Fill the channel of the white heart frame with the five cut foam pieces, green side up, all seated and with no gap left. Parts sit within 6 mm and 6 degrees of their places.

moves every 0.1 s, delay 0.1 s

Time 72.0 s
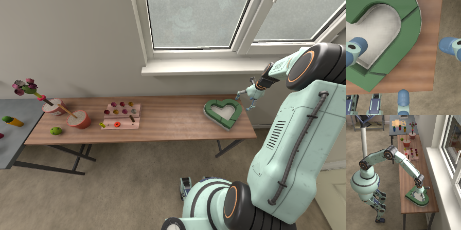C558 R622652373504599511585503448096t500444647i549528647m452528647e582545305

R484479502511500493500
R481489502513500492500
R482496501512500492500
R484500501511501493500
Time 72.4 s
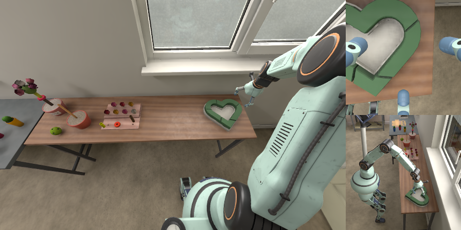C558 R615644375515595528586502448096t500444647i549528647m452528647e574533297

R488501501509500495500
R492501501506500497500
hold
R499500500
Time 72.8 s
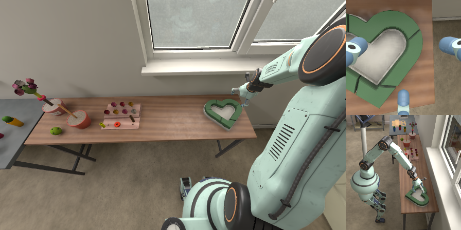C558 R611644375521590538585502448096t500444647i549528647m452528647e569529294

hold
hold
hold
hold
